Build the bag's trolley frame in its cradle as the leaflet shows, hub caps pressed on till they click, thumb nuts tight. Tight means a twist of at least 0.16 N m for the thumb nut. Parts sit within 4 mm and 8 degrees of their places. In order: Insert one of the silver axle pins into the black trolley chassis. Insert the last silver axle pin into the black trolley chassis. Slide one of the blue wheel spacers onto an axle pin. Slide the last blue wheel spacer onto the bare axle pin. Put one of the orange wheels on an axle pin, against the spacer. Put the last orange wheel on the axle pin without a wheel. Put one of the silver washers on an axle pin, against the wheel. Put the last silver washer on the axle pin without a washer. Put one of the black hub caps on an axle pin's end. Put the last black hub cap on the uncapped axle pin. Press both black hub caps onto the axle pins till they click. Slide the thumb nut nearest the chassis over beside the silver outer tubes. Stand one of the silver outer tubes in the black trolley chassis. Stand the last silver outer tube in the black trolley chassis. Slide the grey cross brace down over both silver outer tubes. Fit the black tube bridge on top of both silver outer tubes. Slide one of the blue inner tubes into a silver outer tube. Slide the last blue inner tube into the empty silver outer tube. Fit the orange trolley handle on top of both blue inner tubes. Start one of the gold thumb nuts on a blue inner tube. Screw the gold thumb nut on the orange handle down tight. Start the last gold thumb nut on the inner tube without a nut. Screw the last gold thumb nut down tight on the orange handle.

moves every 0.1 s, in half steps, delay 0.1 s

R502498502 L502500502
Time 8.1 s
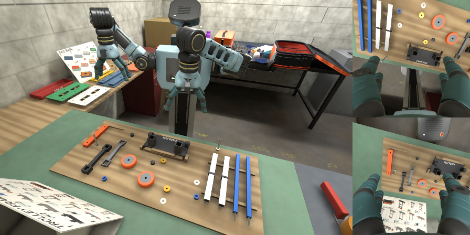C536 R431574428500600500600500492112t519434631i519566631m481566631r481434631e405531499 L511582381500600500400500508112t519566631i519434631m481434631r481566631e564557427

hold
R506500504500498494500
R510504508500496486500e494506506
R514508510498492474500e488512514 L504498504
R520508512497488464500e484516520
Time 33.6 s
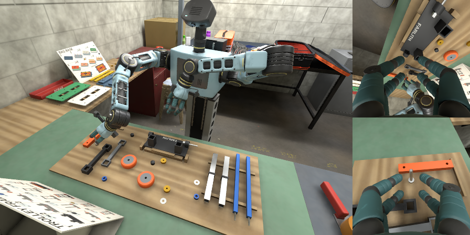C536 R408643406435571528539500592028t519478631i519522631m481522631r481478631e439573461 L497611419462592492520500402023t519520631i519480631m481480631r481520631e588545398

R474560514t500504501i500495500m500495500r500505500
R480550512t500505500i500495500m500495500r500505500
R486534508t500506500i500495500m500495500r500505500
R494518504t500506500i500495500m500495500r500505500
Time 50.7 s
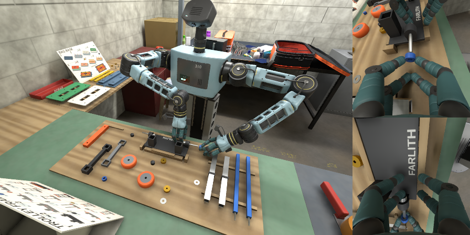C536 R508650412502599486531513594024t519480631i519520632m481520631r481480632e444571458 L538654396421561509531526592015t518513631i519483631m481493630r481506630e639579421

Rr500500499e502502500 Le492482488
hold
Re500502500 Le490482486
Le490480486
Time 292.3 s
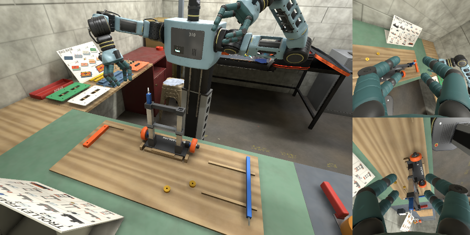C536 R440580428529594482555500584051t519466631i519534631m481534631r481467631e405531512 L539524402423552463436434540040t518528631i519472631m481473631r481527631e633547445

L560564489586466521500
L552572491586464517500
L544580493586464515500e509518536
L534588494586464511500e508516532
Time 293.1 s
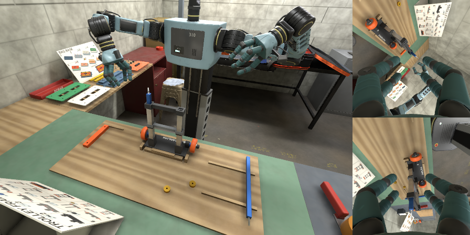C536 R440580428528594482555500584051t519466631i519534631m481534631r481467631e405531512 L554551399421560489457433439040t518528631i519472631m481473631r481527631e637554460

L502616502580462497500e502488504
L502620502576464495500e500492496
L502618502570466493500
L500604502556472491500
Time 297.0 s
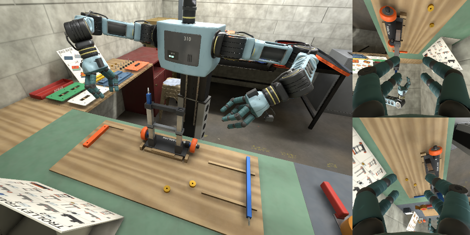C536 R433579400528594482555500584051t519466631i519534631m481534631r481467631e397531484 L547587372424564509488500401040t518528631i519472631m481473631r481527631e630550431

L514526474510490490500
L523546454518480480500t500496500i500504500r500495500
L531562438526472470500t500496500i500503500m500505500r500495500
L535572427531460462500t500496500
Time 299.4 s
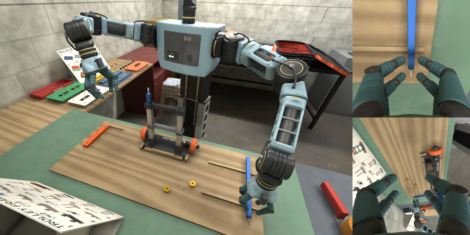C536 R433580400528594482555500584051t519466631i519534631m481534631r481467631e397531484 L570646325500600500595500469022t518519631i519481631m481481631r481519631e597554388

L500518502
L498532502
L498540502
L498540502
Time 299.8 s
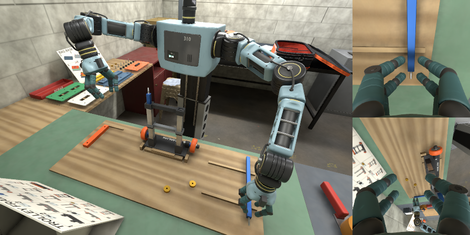C536 R433580400528594482555500584051t519466631i519534631m481534631r481467631e397531484 L570650325500600500595501469022t518519631i519481631m481481631r481519631e595556387

L500536502
L500526502
hold
hold
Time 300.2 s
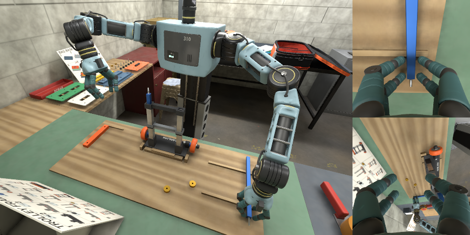C536 R433580399528594482555500584051t519466631i519534631m481534631r481467631e397531484 L570656325500600500595501469022t519519631i519481631m481481631r481519631e592559386

hold
hold
Lt500495500i500504500m500504500r500495500
hold
Lt500495500i500504500m500504500r500495500
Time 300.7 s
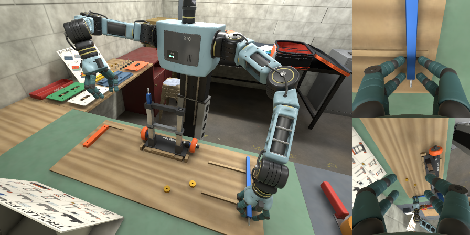C536 R433580400528594482555500584051t519466631i519534631m481534631r481467631e397531484 L570656325500600500595500469021t519519631i519482631m481482631r481518631e592560386

Lt500495500i500504500m500504500r500495500
Lt500495500i500499500m500499500r500500499
Lt500499500i500501500m500501500r500499500
Lt500492497i500513495m500513495r500487495
Lt500485493i500525488m500525488r500476488
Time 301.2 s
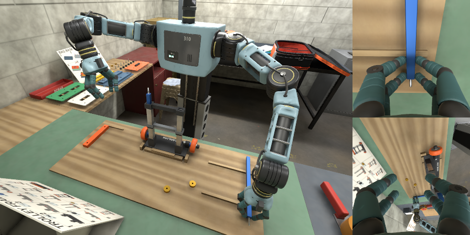C536 R433580400528594482555500584051t519466631i519534631m481534631r481467631e397531484 L570656325500600500595500469014t519514631i519484631m481484631r481514631e592560386

Lt500480489i500531482m500531482r500469482
Li500530483
hold
Lt500481491
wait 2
R510496520 L498478504
R521494540 L496452506
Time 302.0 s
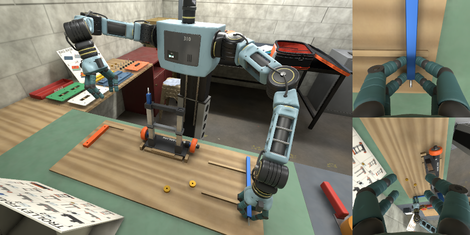C536 R433580400528594482555500584051t519466631i519534631m481534631r481467631e397531484 L570656325500600500595500469010t519512630i519487630m481487630r481512631e592560386

R535488566 L488416518502508506500
R543486583 L476390532504516514500
R543486583 L463376549506524524500
R537490571e493496542 L453370557506530532500
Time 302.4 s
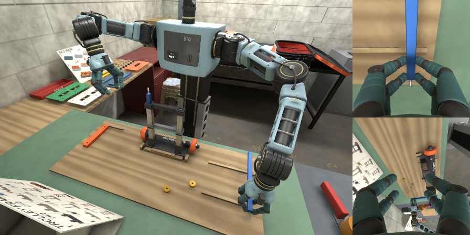C536 R438578408528594481555500584051t519466631i519534631m481534631r481467631e395531491 L568645327497600501594503465010t519512630i519487630m481487630r481512631e599554389

R523494546 L449372563509536536500
R510498522 L445372563507540540500
L445376565505542544500
L445376565503544548500
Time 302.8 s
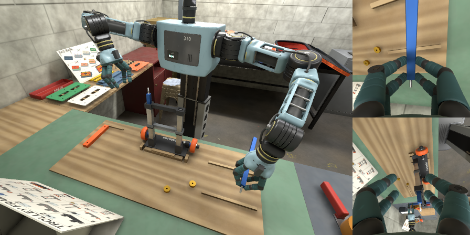C536 R443577417528594481555500584051t519466631i519534631m481534631r481467631e394531497 L559624337479598506583521449010t519512630i519487630m481487630r481512631e610548396

L447378567501546552500
L447378565499546554500
L447380565495544556500
L447380565491542558500
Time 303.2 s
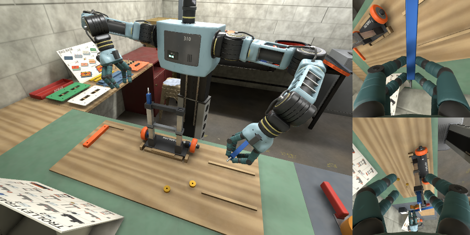C536 R443577417529594482555500584051t519466631i519534631m481534631r481467631e394531496 L550603347455588514559541430010t519512630i519487630m481487630r481512631e617546404

L449382563487540560500
L449382563485540562500
L447382563481536562500
L447382565479534562500e514504524
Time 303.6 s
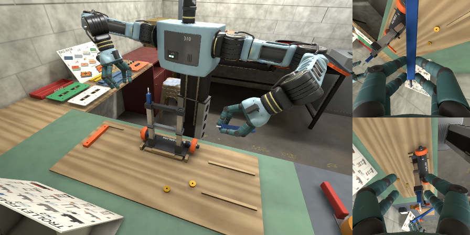C536 R443577417529594482555499584051t519466631i519534631m481534631r481467631e394531496 L539580359430568522520549415010t519512630i519487630m481487630r481512631e622545411

Re500504496 L447380565477530562500e512510522
L447380565477526562500
L445380565477522560500
L443380567475518560500
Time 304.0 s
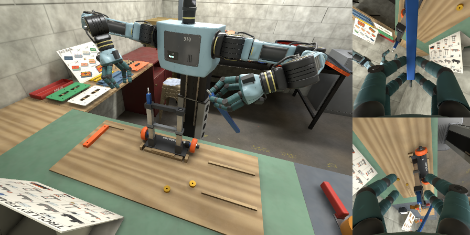C536 R443577417528594482555499584051t519466631i519534631m481534631r481467631e394531496 L531563368416547527493540409010t519512630i519487630m481487630r481512631e624546414

L443378567475516558500
L443376567475512554500
L443376569477508550500
L443378571479506546500
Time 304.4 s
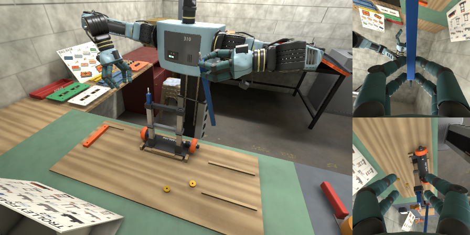C536 R443577417528594482555499584051t519466631i519534631m481534631r481467631e394531496 L521542379407522531474521406010t519512630i519487630m481487630r481512631e625546416

L441392571483504540500
L443414569486502530500
L457464551
L476506530498500510500
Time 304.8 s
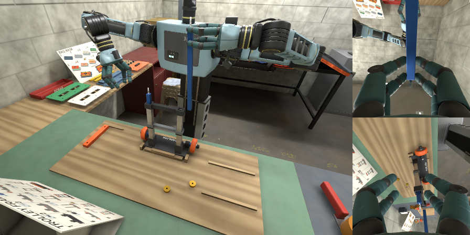C536 R443577417528594482555500584051t519466631i519534631m481534631r481467631e394531496 L511523391405504532468503405010t519512630i519487630m481487630r481512631e624545414

L492524512
hold
hold
L500500504
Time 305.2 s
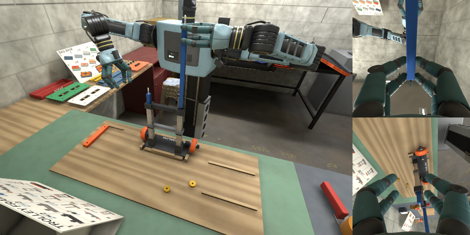C536 R443577417529594482555500584051t519466631i519534631m481534631r481467631e394531496 L508524394405500532468501405010t519512630i519487630m481487630r481512631e624545414

hold
Lt500482491r500470482
hold
hold
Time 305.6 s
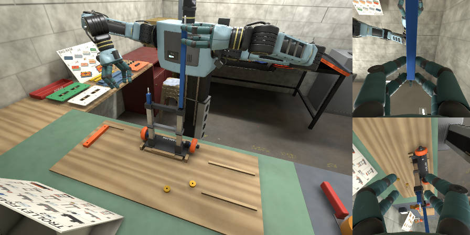C536 R443577417529594482555500584051t519466631i519534631m481534631r481467631e394531496 L508525394405500532468501405010t519512630i519487630m481487630r481512631e624545414

R500498504 L502500504
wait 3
L500502502498502500500
L500506500498504500500
L498510498498506502500
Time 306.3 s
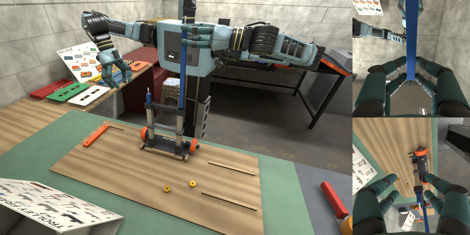C536 R442577417529594482555500584051t519466631i519534631m481534631r481467631e394531496 L508525394405500532468501405010t519512630i519487630m481487630r481512631e624545415

L498512498
L500512500
R500500504 L500512502500502500500
L502514504
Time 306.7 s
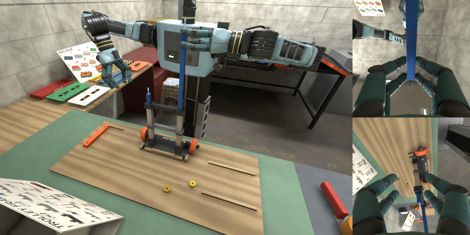C536 R442577417529594482555500584051t519466631i519534631m481534631r481467631e394531496 L508527394406499534466500406010t519512630i519487630m481487630r481512631e623545413

L500514504
L500514504
L500512502
L500508502
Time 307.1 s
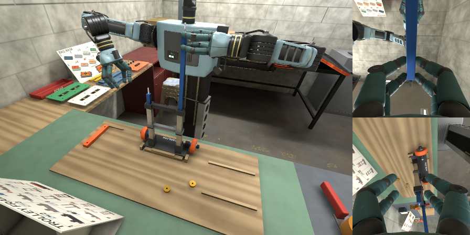C536 R442577417529594482555500584051t519466631i519534631m481534631r481467631e394531497 L508529394406499535465500406010t519512630i519487630m481487630r481512631e624545414

hold
hold
hold
L500518504
L500538504
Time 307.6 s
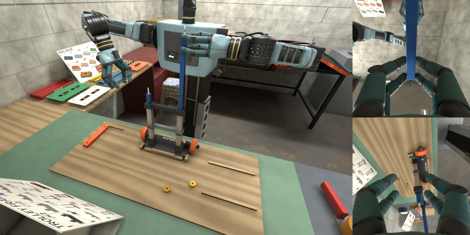C536 R442577417529594482555500584051t519466631i519534631m481534631r481467631e394531497 L508531394406499535465500406010t519512630i519487630m481487630r481512631e624545414

L500564504t500483492m500530482
L502580502
L502590504e500512506
Re500498500 L502594504
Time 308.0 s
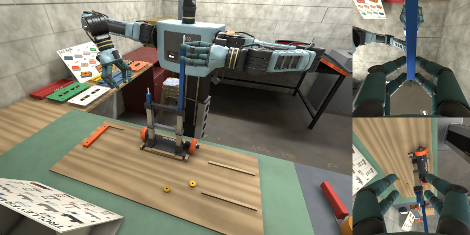C536 R442577417529594482555500584051t519466631i519534631m481534631r481467631e394531497 L508540394406499535465500406010t519512630i519487630m481487630r481512631e624546415

L500594504
L500594502
L500594504
L500594502
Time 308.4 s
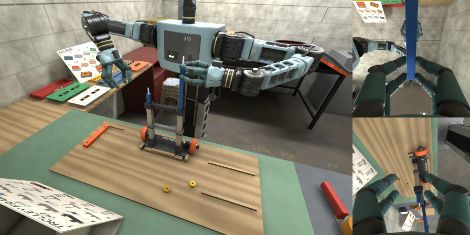C536 R442577417529594482555500584051t519466631i519534631m481534631r481467631e394531497 L508556394406499535465500406010t519512630i519487630m481487630r481512631e624547415

L500594504
L500594504
L500592504500500498500
L500588504
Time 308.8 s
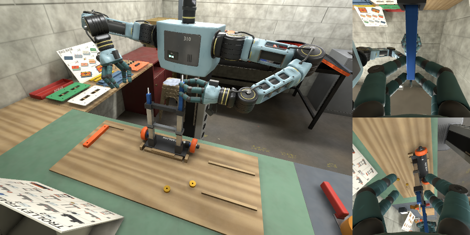C536 R442577417528594482555500584051t519466631i519534631m481534631r481467631e394531497 L508572394406499535465500406010t519512630i519487630m481487630r481512631e622548411

L502572504
L500552504
L500530502
hold
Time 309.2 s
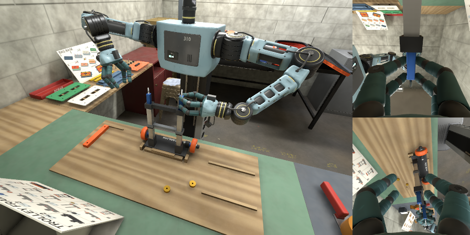C536 R442577417528594482555500584051t519466631i519534631m481534631r481467631e394531497 L508585394406499535465500406010t519513630i519487630m481487630r481512631e619549407

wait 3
Lt500491497i500516493m500516493r500483492
Lt500499500i500499500m500501500r500501500
Lt500502500i500498500m500498500r500502500
Lt500504500i500496500m500496500r500504500
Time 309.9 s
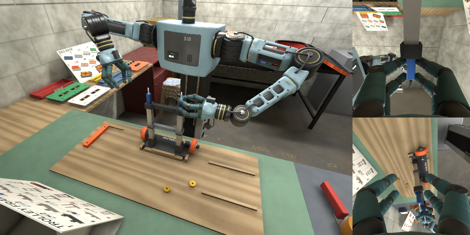C536 R442577417529594482555500584051t519466631i519534631m481534631r481467631e394531497 L508587394406500535465500406011t519513631i519486631m481486631r481513631e618549406

Lt500507500i500493500m500493500r500508500
Lt500508500i500493500m500493500r500508500
Lt500505500i500496500m500496500r500505500
hold
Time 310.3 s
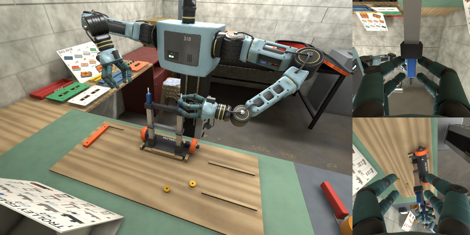C536 R442577417529594482555500584051t519466631i519534631m481534631r481467631e394531497 L508587394406500535465500406025t519520631i519479631m481479631r481520631e618549406

hold
hold
R486518506502506500500 L520502496t500512500i500488500m500488500r500512500
R470540510506514500500 L538510487
R448572517512530502500 L556538479t500509500
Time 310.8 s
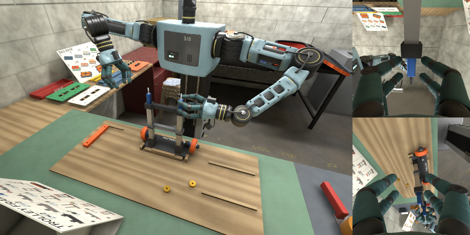C536 R441578417528594482556499583051t519466631i519534631m481534631r481467631e394531497 L510587393406500535465500406040t519529631i519473631m481473631r481527631e619549406

R434592521518544504500 L562568473
R422608521524558506500 L558596471
R418614521526568506500e496524512 L550608471
R418616523526574508500e498520504 L538600477
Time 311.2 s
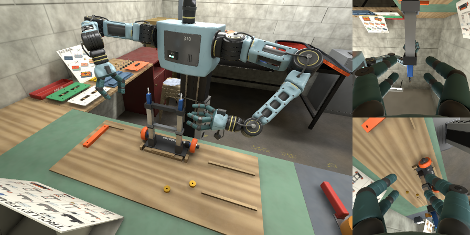C536 R430594421523596486576492565051t519466631i519534631m481534631r481467631e393536501 L520599389406499535465500406051t519534631i519467631m481466631r481534631e619550406

R418616525524578510500 L526580484
R420614525522580512500 L514548492
R420614525522580514500
R418616525520578514500 L502506502498500498500
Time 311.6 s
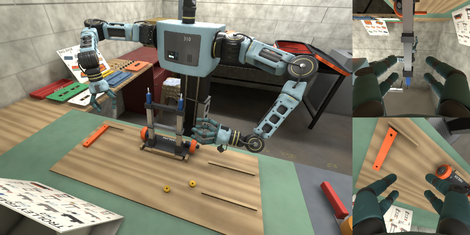C536 R416614424513599492597489523051t519466631i519534631m481534631r481466631e392540502 L524612385406499535465501406052t519534631i519466631m481466631r481534631e613554400

R418618525516574514500
R420620523512566514500e504534472
R428618521508556514500e504530472
R446602517506536510500 Le498502498
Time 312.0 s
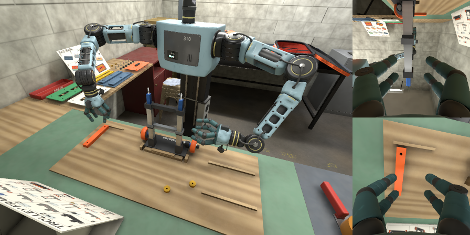C536 R402635428504600499598496480051t519466631i519534631m481534631r481466631e393546499 L524612385406500535465500406052t519534631i519466631m481466631r481534631e613554400

R468580510502520506500
R486546504
hold
R500504502498500502500
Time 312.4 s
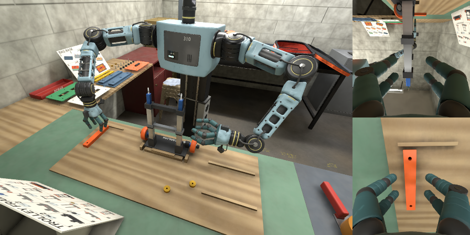C536 R396648430501600501595499468051t519466631i519534631m481534631r481466631e393550494 L524612385406500535465500406052t519534631i519466631m481466631r481534631e613554400

hold
hold
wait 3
R500500500
hold
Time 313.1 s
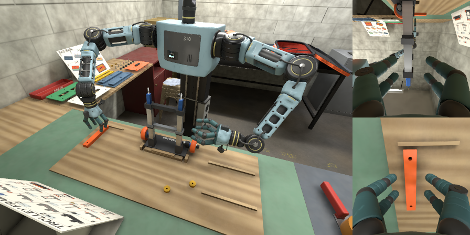C536 R396648430500600500595500468051t519466631i519534631m481534631r481466631e393550494 L524612385406500535465500406052t519534631i519466631m481466631r481534631e613554400

hold
hold
R500514500t500505500i500495500m500495500r500505500
R500532500
R500544500t500505500m500495500r500505500
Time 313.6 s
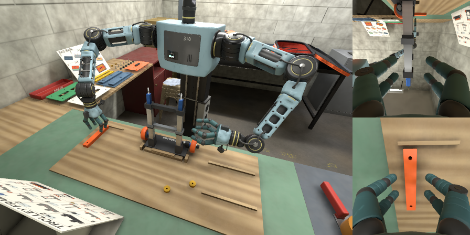C536 R396649429500600500595500468049t519467631i519533631m481533631r481467631e394551493 L524612385406500535465500406052t519534631i519466631m481466631r481534631e613554400

R498546502t500505500i500496500m500495500r500505500
R498538502t500505500i500496500m500495500r500505500
R500526502498498502500t500505500i500496500m500495500r500505500
R502514502t500505500i500496500m500495500r500505500
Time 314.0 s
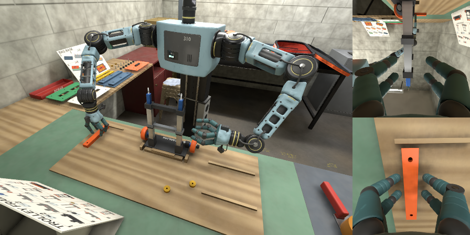C536 R396656429501600501595500468037t519474631i519528631m481527631r481473631e395555490 L524612385406500535465500406052t519534631i519466631m481466631r481534631e613554400

Rt500505500i500496500m500495500r500505500
Rt500505500i500496500m500495500r500505500
Rt500505500i500496500m500495500r500505500
Rt499500500i500496500m500499500r500506500
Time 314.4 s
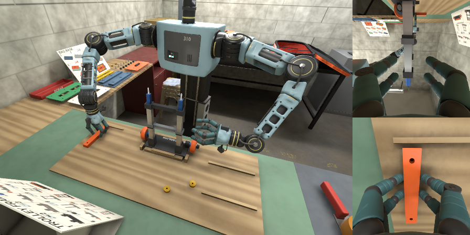C536 R396658429500600500595500469027t519480631i519523631m481522631r481479631e395555490 L524612385406500535465500406052t519534631i519466631m481466631r481534631e613554400

Rt500503499i500496499m500494498r500505498
Rt500509497i500487496m500485495r500514495
Rt500515494i500478491m500476490r500522490
Rt500516493i500476490m500475489r500524489
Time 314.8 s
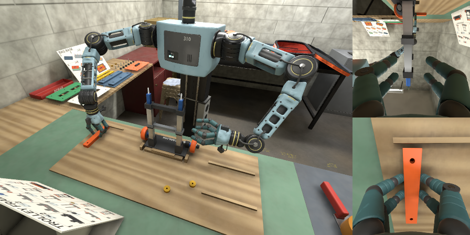C536 R396658429500600500595500469022t518482631i519521631m481520631r481481631e395555490 L524612385406500535465500406052t519534631i519466631m481466631r481534631e613554400

Rt500515494i500477491
hold
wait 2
R500478502
R500452502
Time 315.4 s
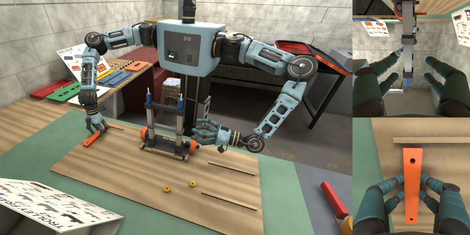C536 R396658429500600500595500469022t518483630i519521630m481520631r481482631e395555490 L524612385406500535465500406052t519534631i519466631m481466631r481534631e613554400

R500414502500494500500
R500386502500486500500
R500364500500478500500
R500352500500472500500e493446540 Le498502498
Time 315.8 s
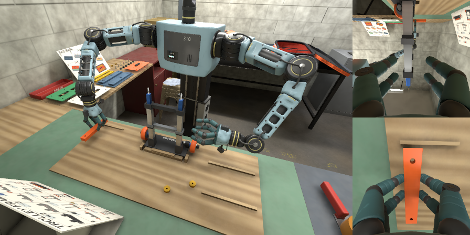C536 R396643429500600499596500473022t518483630i519521630m481520631r481482631e393551495 L524612385406500535465500406052t519534631i519466631m481466631r481534631e613554400

R500346500502468500500
R500344502502464498500
R502344502502462498500
R502344500502458498500
